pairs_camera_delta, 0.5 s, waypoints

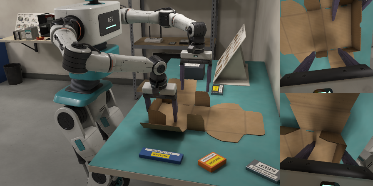R 98 103 1233, 14 80 59, -95 -7 32, 96. L 247 -23 1303, 3 93 37, -95 -8 29, 100. Base. Camera 1379, -5 -93 -38

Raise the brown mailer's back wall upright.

R: position x=-2 y=+13 z=+5 rotation rx=+0.9 ry=-1.5 rz=+2.2 grip=-5 | L: position x=+27 y=+49 z=+38 rotation rx=+0.4 ry=+0.0 rz=-0.3 | base forward=+0 left=+0 turn_left=+0.0
